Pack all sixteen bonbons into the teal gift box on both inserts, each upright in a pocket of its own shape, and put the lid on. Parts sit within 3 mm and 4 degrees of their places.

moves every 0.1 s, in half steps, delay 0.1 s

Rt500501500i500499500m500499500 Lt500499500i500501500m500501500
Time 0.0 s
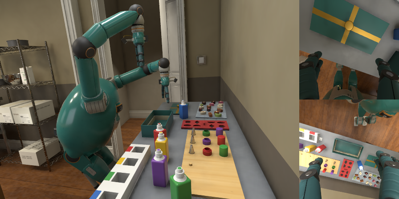C514 R491510476500600500494500600126t500425646i512574647m488574647e435488442 L523573547500600501506501400126t500575645i512426647m488426647e497526615

Rt500509500i500491500m500491500 L497494504t500491500i500509500m500509500
Rt500512500i500488500m500488500 L495484509t500488500i500512500m500512500
Rt500511500i500489500m500489500 L486478531t500489500i500511500m500511500
Rt500508499i500490499m500490499 L475474562t500492500i500511500m500511500
Rt500507500i500489500m500489500 L466474588t500493500i500511500m500511500
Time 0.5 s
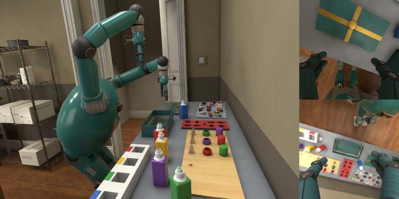C514 R491510476500600500494500600104t500438646i512560647m488560647e435488442 L520569554500600501506501400105t500562646i512440647m488440647e495525622

Rt500506500i500489500m500489500 L457474604t500494500i500511500m500511500
Rt500506500i500488500m500488500 L453474612t500494500i500511500m500511500
Rt500507500i500489500m500489500 L451474613t500493500i500511500m500511500
Rt500508500i500489500m500489500 L453474612t500493500i500511500m500511500e431490601
Rt500508500i500488500m500488500 L453474612t500492500i500504500m500504500
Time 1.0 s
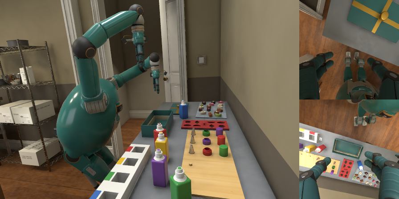C514 R491510476500600500494500600077t500448646i512543647m488543647e435488442 L507562583500600500507500400078t500552646i512457647m488457647e480523649

Rt500509500i500488500m500488500 L454472614t500492500i500505500m500505500
Rt500509500i500488500m500488500 L455474612t500491500
Rt500509500i500488500m500488500 L455474612500500500500t500502500i500501500m500501500
Rt500510500i500487500m500487500 L453474612t500496499i500507499m500507499
Rt500512500i500487500m500487500 L453476612i500501500m500501500
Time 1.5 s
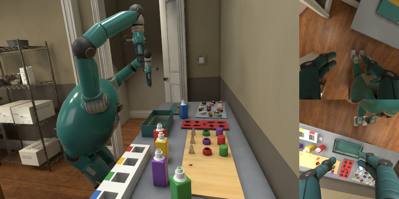C514 R491510476500600500494500600047t500462646i512525647m488525647e435488442 L494555613501600500507500400067t500545646i512461647m488461647e455524671

Rt500512500i500489500m500489500 L453474612
Rt500513500i500494500m500494500 L455474612t500498500i500501500m500501500
Rt500513500i500496500m500496500 L455476607t500498500i500499500m500499500
Rt500504499i500498499m500498499 L466484584
Rt500506498i500494498m500494498 L482492545
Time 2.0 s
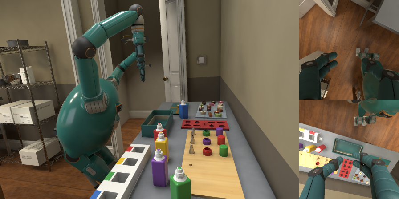C514 R491510477500600500494500600019t500479646i512515647m488515647e435488442 L481549641500600499507499400060t500540645i512463647m488463647e428525679

Rt500505500i500499500m500499500 L494496519
Rt500505499i500497499m500497499 L496496511
Rt500509497i500494498m500494498 L495496512e487494495
Rt500501500i500502500m500502500 L495496513e480490496
L494496514e480490496
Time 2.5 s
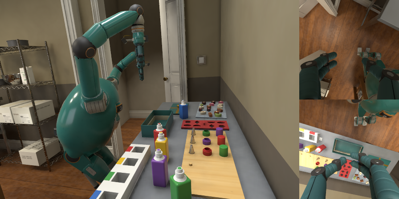C514 R491510476500600500494500600005t500487643i512509645m488509645e435488442 L480548645500600500507500400060t500540645i512462647m488462647e424525679

L494496514
Rt500499501 L494496514
L495496513
L495496516
L492496520
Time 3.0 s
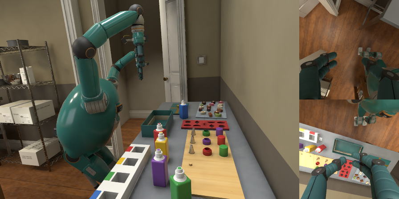C514 R491510476500600500494500600013t500484645i512514646m488514646e435488442 L478546649500600500506500400060t500540645i512462647m488462647e419523678

L492498515
hold
hold
hold
hold
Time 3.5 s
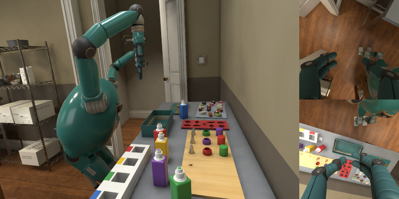C514 R491510476500600500494500600013t500484645i512514646m488514646e435488442 L477546651500600500507500400060t500540645i512462647m488462647e417522678

hold
R500498496
R503498487501502497500
R504496476502506495500
R506492462505508493500e485508483
R507490450507510492500e480510478
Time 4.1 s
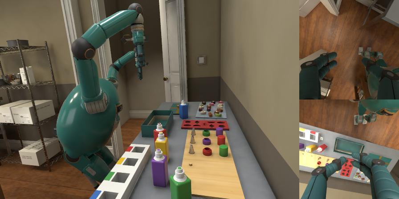C514 R492509471503600502498498600013t500484645i512514646m488514646e434489439 L477546651500600500507500400060t500540645i512462647m488462647e417522678

R506490439506512490500e480516474
R507494428508514489500e480522468
R508498416510516488500e480528463
R508502407510518488500e481532461 L500498500
R507508401510518488500e484536459
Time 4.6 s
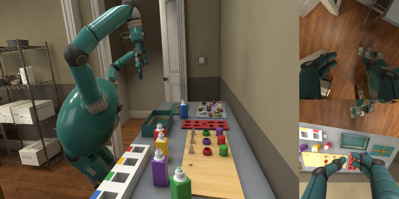C514 R494508451514599510511489599013t500484645i512514646m488514646e429496430 L477546651500600500507500400060t500540645i512462647m488462647e417522678

R507516396511518490500e486540458
R509528395510516493500e491544460
R513540395511516495500e498548459
R516548401510514497500
R518558406509512500500
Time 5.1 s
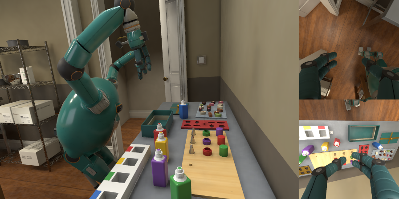C514 R498516423522596518524477594013t500484645i512514646m488514646e428508418 L477546651500600500507500400060t500540645i512462647m488462647e417522678

R523566415507510501500e517552467
R528570426506508504500e526550472
R533574439505506506500e532548475
R536574451504504507500e538544481
R540570460500500509500e543538488
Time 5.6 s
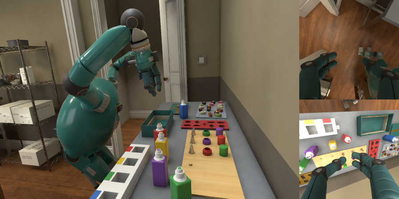C514 R506535405520595523531472591013t500484645i512514646m488514646e435521411 L477546651500600500507500400060t500540645i512462647m488462647e417522678

R541566471496498511500e546530493
R541558480494498510500e544524498
R539552485492496511500e545520500
R538542490491494509500e546514506
R538532495490494507500e539506507
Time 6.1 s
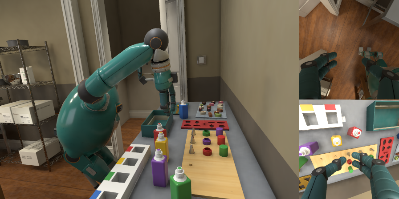C514 R516551399510598519530479593013t500484645i512514646m488514646e448528411 L477546651500600500507500400060t500540645i512462647m488462647e417522678

R535524498488494508500e535502512
R529516499488496508500e537498511
R524510499489496505500e529496510
R520508499489496505500e522494509
R518504500491496504500e521494510
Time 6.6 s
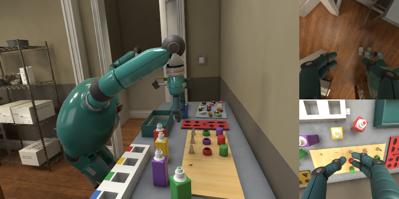C514 R524555399503600509527491596013t500484645i512514646m488514646e457527414 L477546651500600500507500400060t500540645i512462647m488462647e417522678

R513502500493498504500
R509500500494498501500
hold
hold
R500500500
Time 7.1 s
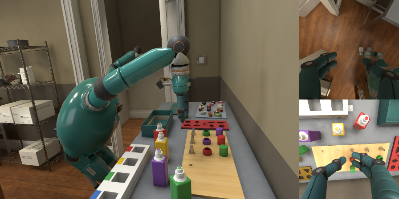C514 R526555399502600504526495597013t500484645i512514646m488514646e459527415 L477546651500600500507500400060t500540645i512462647m488462647e417522678

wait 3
B500497500
B500493500
B501489500
B501486500
B501483500
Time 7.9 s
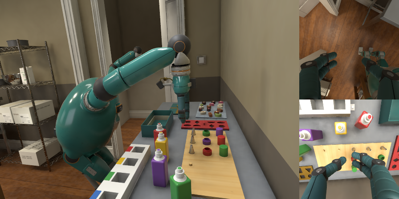C514 R526555395502600504525495597013t500484645i512514646m488514646e459527411 L478546647500600500507500400060t500540645i512462647m488462647e417522674

B502480500
B502477500
B502474500
B502471500
B502469500
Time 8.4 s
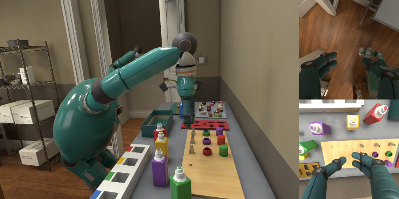C514 R528555382502600504526495597013t500484645i512514646m488514646e461527398 L480546634500600500507500400060t500540645i512462647m488462647e419522661

B502467501
B503466501
B503464500
B503463500
B503462500
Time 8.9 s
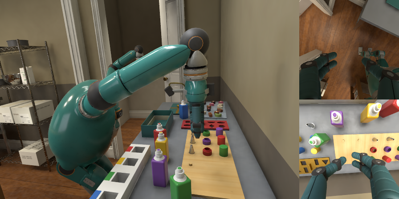C514 R531555361502600504525495597013t500484645i512514646m488514646e464527379 L482546613500600500507500400060t500540645i512462647m488462647e421522642

B503461500
B502460500
B502461500
B503461500
B503462500
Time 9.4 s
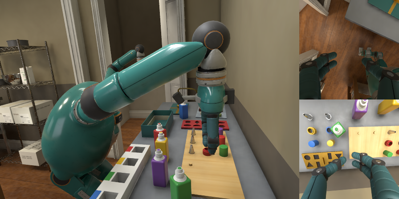C514 R534555342502600504525495597013t500484645i512514646m488514646e467527358 L485546594500600500507500400060t500540645i512462647m488462647e424522621

B503463501
B503464500
B502466500
B502469500
B502471500
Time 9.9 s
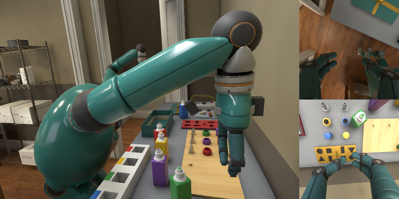C514 R537555322502600505525495597013t500484645i512514646m488514646e470527339 L488546573500600500507500400060t500540645i512462647m488462647e427522602

B502472500
B502475500
L500500500 B502478500
B501481500
B501485501
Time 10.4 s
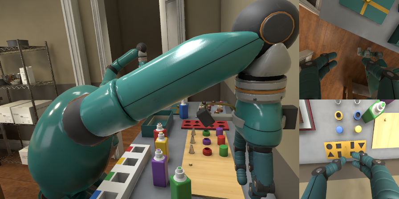C514 R539555310502600505525495597013t500484645i512514646m488514646e472527326 L489546562500600500507500400060t500540645i512462647m488462647e429522589

B501488501
B501491500
B500494499
hold
hold
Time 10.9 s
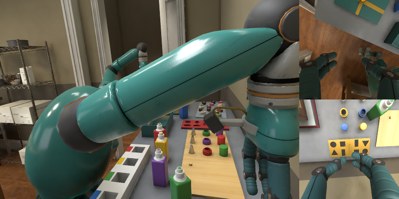C514 R539555306502600505525495597013t500484645i512514646m488514646e472527322 L490546558500600500507500400060t500540645i512462647m488462647e429522585

hold
hold
hold
hold
hold
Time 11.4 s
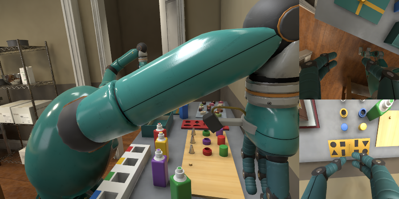C514 R539555306502600504525495597013t500484645i512514646m488514646e472527322 L490546558500600500507500400060t500540645i512462647m488462647e429522585

R500502500
R503510501
R503520501
R505540502
R511560504
R513574505
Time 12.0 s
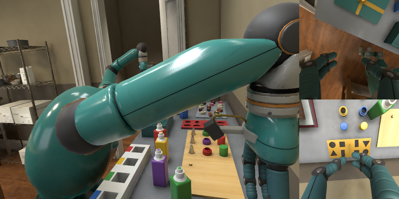C514 R540562307502600504525495597013t500484645i512514646m488514646e470529321 L490546558500600500507500400060t500540645i512462647m488462647e429522585

R514578506
R512570505
R509558505
R505538502
R504522500
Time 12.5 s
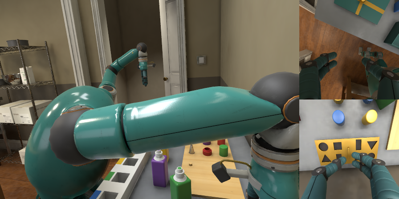C514 R543580308501600504525495597013t500484645i512514646m488514646e469531320 L490546558500600500507500400060t500540645i512462647m488462647e429522585

R503510501
hold
hold
hold
R499504498
R499510498
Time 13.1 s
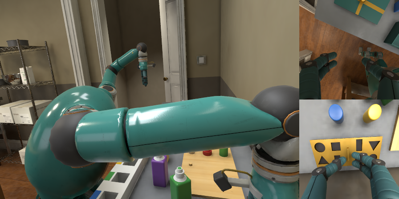C514 R543582308502600505525495597013t500484645i512514646m488514646e469532320 L490546558500600500507500400060t500540645i512462647m488462647e429522585

R500518500501500502500
R500522500
R500524500
R498520501
R500514500
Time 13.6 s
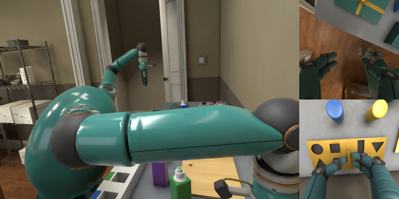C514 R543587308501600505525495597013t500484645i512514646m488514646e469533319 L490546558500600500507500400060t500540645i512462647m488462647e429522585

R500508500
R500504500
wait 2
R500500500
Rt500504500i500497500m500497500
Rt500505500i500496500m500496500
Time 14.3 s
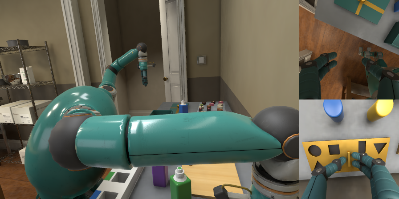C514 R543589308501600505525495597012t500485645i512514646m488514646e469533319 L490546558500600500507500400060t500540645i512462647m488462647e429522585

R500502500
Rt500505500i500496500m500496500
R501502502t500505500i500496500m500496500
R501502502t500499500i500501500m500496500
Rt500505497i500497498m500497498
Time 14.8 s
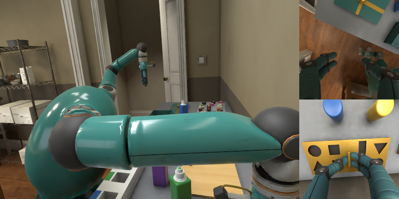C514 R543589308501600505525495597003t500490646i512510647m488510647e469533319 L490546558500600500507500400060t500540645i512462647m488462647e429522585

Rt500512493i500492496m500492496
R500500500t500518491i500488495m500489495
R500492500t500516492m500489495
R500480500
R500462500
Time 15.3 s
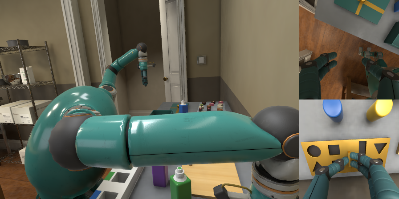C514 R543587308501600505525495597001t500491644i512509646m488509646e469533319 L490546558500600500507500400060t500540645i512462647m488462647e429522585

R500444500
R498422501
R497404504500498500500
R495396516499490498500
R493396535497478499500
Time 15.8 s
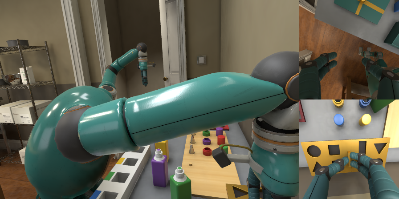C514 R543565310502600505522495597001t500491644i512509646m488509646e472530321 L490546558500600500507500400060t500540645i512462647m488462647e429522585

R486424567497458499500
R482458598497440499500e484486499
R475482613496430497500e479488495
R475496617496428497500
R476502619497428499500
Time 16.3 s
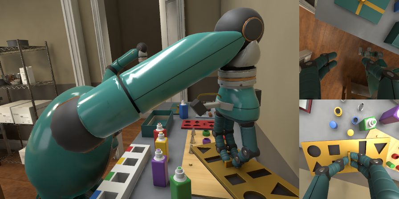C514 R537554335502600502469499595001t500491644i512509646m488509646e469526321 L490546558500600500507500400060t500540645i512462647m488462647e429522585

R477502621498426501500
R477502621500426500500
R476502619499428498500
R476502619499426498500e534490519
R477502616498428501500e544488525
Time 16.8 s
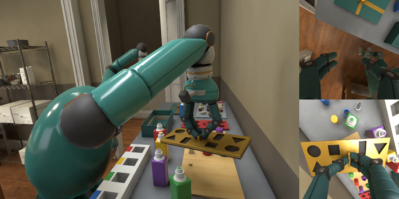C514 R530554367502600501416501554001t500491644i512509646m488509646e475525324 L490546558500600500507500400060t500540645i512462647m488462647e429522585

R477500616498428501500e552488532
R478500618498428501500
R476502619498428501500
R475500617498428501500
R477500616499428503500e568486565
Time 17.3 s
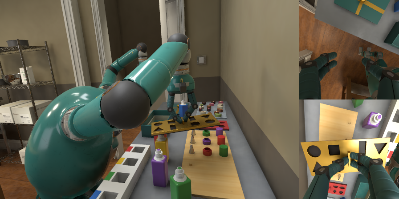C514 R523554399501600499401501488001t500491644i512509646m488509646e492522337 L490546558500600500507500400060t500540645i512462647m488462647e429522585

R478500618499428503500e559472574
R478500618498428501500e556472582
R475500617498426501500e551472589
R476498619499426503500e545472596
R477498616499428503500e542480602
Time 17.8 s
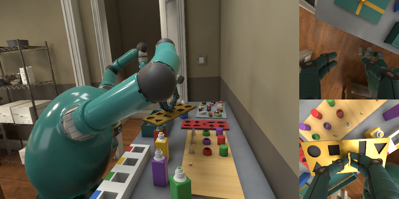C514 R516554431501600497431498428001t500491644i512509646m488509646e506515361 L490546558500600500507500400060t500540645i512462647m488462647e429522585

R477500616499430503500e534482606
R477500616499430503500e523478609
R476500619499428503500t500514493i500488495m500488494e516484615
R477504616499428503500e515500615
R481522601501436502500e513516598
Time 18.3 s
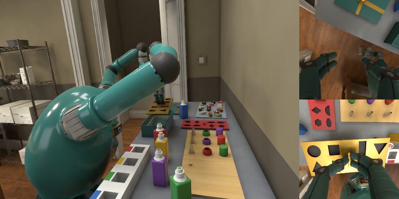C514 R509555465501600495498495400001t500491644i512509646m488509645e512511392 L490546558500600500507500400060t500540645i512462647m488462647e429522585

R485542579501450502500
R491554545500472500500
R498556519500488500500
R501542502
R500528500
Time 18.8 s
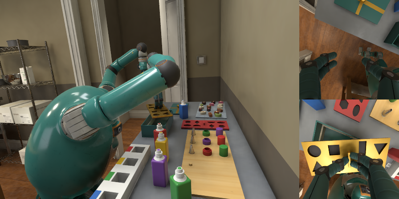C514 R507567474501600495517495402001t500491644i512509646m488509645e515518403 L490546558500600500507500400060t500540645i512462647m488462647e429522585

R500512500
hold
hold
R500504500
R498510501499500498500
R499514503
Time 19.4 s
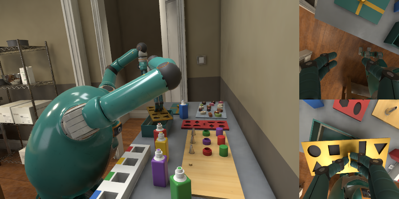C514 R507569474501600495516495401001t500491644i512509646m488509645e515519403 L490546558500600500507500400060t500540645i512462647m488462647e429522585

R500516504498500496500
R499514503
R498508501
R500504500
hold
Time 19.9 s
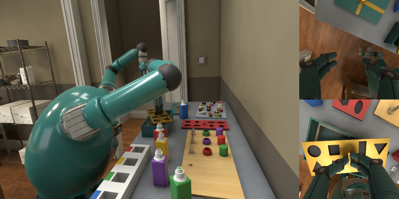C514 R507573474503600494516494402001t500491644i512509646m488509645e516520404 L490546558500600500507500400060t500540645i512462647m488462647e429522585

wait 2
R500500500
R500502500
R500504500
R500504500
R500504500
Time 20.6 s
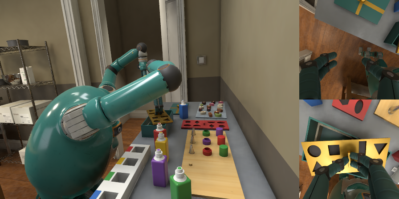C514 R507573474503600494516494402001t500491644i512509646m488509645e516521404 L490546558500600500507500400060t500540645i512462647m488462647e429522585

R500506500
hold
R500500500
hold
hold
R500500500
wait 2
Rt500510496i500491497m500492497 Lt500495500i500505500m500505500
Rt500503499i500497499m500498499 Lt500488500i500512500m500512500
Rt500499500i500501500m500501500 Lt500488500
Rt500498500i500502500m500502500 Lt500497500i500503500m500503500
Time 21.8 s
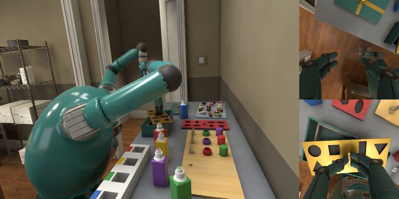C514 R507574474503600494516494402002t500490645i512510646m488509646e516521404 L490546558500600500507500400047t500533645i512469647m488469647e429522585

Rt500497500i500503500m500503500 Lt500489498i500509498m500509498
Lt500497499i500503499m500503499
Rm500501500 Lt500490498i500508498m500508498
Rt500499500 Lt500501501i500499501m500499501
Rt500499500 Lt500503501
